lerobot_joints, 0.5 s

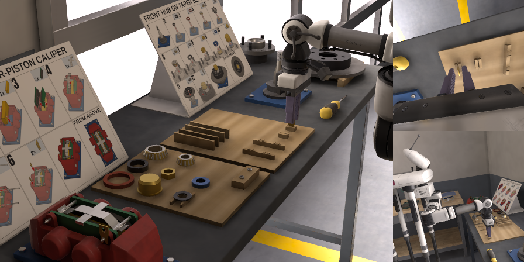R joints 92 94 -84 103 -85 95 6, 624 -320 926, 0 0 -100, -10 99 0, 18. Torso joints 610. Base. Camera -45 1046 1536, 53 -75 -40, -82 -58 0
{"j1.pos": 91.5, "j2.pos": 93.8, "j3.pos": -84.3, "j4.pos": 102.9, "j5.pos": -84.9, "j6.pos": 94.6, "j7.pos": 5.9, "grip.pos": 16, "t1.pos": 609.7, "forward.pos": 0.0, "left.pos": 0.0, "turn_left.pos": 0.0}

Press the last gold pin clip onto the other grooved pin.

{"j1.pos": 91.5, "j2.pos": 93.4, "j3.pos": -84.8, "j4.pos": 103.1, "j5.pos": -85.3, "j6.pos": 94.1, "j7.pos": 5.9, "grip.pos": 0, "t1.pos": 609.7, "forward.pos": 0.0, "left.pos": 0.0, "turn_left.pos": 0.0}
